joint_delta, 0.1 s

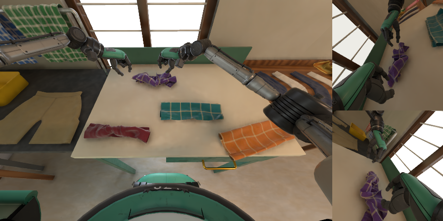R joints 69 27 -61 79 74 -43 -16, 634 12 948, 23 25 -94, 53 77 34, 14, tips 15 27 124, 15 67 125, 7 43 74, -10 40 66, -21 39 59. L joints 99 50 -102 74 125 -45 -48, 624 211 938, 9 -9 -99, -55 82 -12, 15, tips 15 -26 124, 15 -68 125, 6 -44 74, -10 -40 66, -22 -39 59. Torso joints 251. Base. Head 0 48. Camera 128 0 1292, 58 0 -82, 0 -100 0

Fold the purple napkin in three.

R520427507376583477344499t500501500i499500500m500501500r500500500l501500500 L473426526378517428389499t500499500i500501500m500500500r500500500l500501500 B500500500
